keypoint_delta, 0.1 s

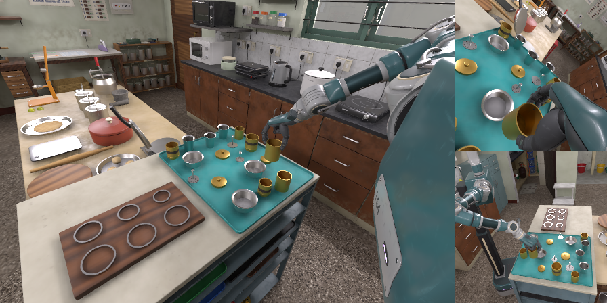R 196 419 690, 0 100 -1, -73 1 69, 53, tips 15 12 124, 24 80 125, 6 79 125, -10 41 57, -21 40 52. Base. Camera 559, 3 56 83, 100 -5 0

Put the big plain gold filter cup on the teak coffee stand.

R452499474488501510512501491t500519497i499491499m500491498r499501499l500501499 B500500500
